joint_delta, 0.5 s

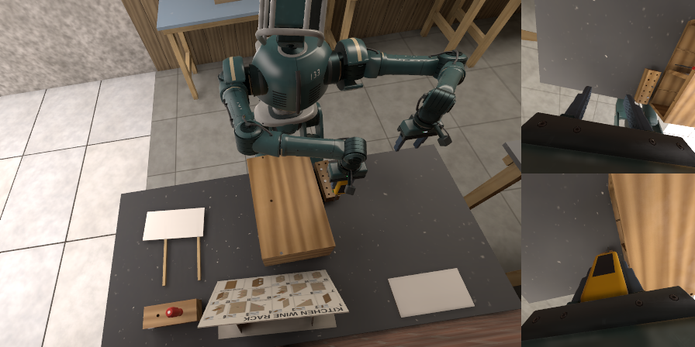R joints 101 -4 -93 70 -79 91 74, 460 91 261, 0 0 -100, -2 -100 0, 42. L joints 100 73 -79 115 -78 107 45, 379 332 313, 1 -2 -100, 1 -100 2, 58. Torso joints 428. Base. Camera 838 -167 1105, -49 -1 -87, 13 99 -8

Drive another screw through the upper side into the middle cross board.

R499499500495500500496490 L499497499496498499499500 B391499500
